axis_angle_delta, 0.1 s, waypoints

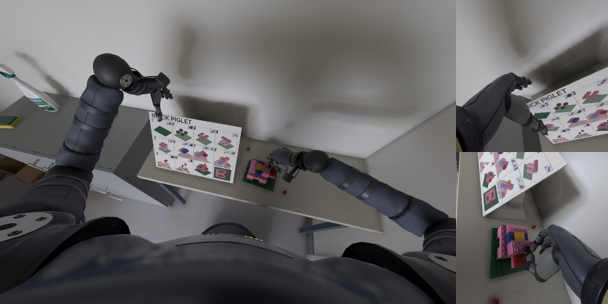R 438 -174 884, 0 0 -100, 75 66 0, 0, tips 17 35 107, 19 54 109, 6 45 63, -10 42 56, -22 42 51. L 535 282 1110, 0 0 -100, -100 0 0, 96, tips 15 12 123, 21 -106 124, 4 -106 125, -13 -107 122, -28 -104 102. Base. Camera 118 6 1508, 52 5 -85, 9 -100 0

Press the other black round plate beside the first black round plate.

right position: -0.6 2.0 -0.1; rotation: -0.03 0.07 1.00 2.3; gripper: 0.1; thumb: 0.0 0.7 -0.3; index: 0.1 -0.6 -0.3; middle: 0.0 -0.1 0.1; ring: 0.0 0.0 0.0; little: 0.1 0.0 0.1
left position: -0.1 -0.1 0.1
base: 0.0 0.0 0.0
